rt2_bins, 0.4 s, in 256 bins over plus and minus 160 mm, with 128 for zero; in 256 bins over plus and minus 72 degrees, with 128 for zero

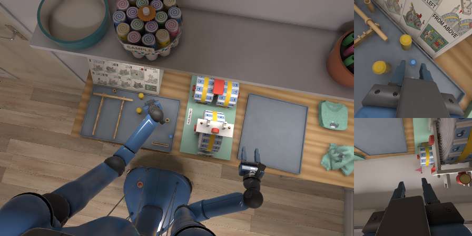R 411 -448 303, 87 -2 -50, -2 100 -8, 46. L 617 91 50, 46 34 -82, 59 -81 0, 40. Base. Camera 278 -134 1312, 22 4 -98, 18 -98 0

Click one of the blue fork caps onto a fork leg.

0 128 128 128 128 128 128 131 137 134 112 128 127 128 255 128 128 128
